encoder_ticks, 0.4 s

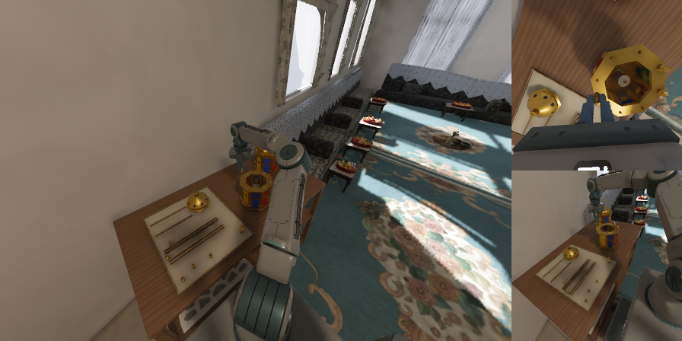R joints -115 -64 -111 70 -57 83 49, 581 -328 232, -1 0 -100, -79 -61 1, 11. Torso joints 532. Base. Camera -13 121 796, 58 -54 -61, -68 -74 1
745,1320,789,2839,1401,2987,2604,11,532,0,0,2048

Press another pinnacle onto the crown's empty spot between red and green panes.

724,1297,776,2784,1388,2993,2575,0,532,0,0,2048
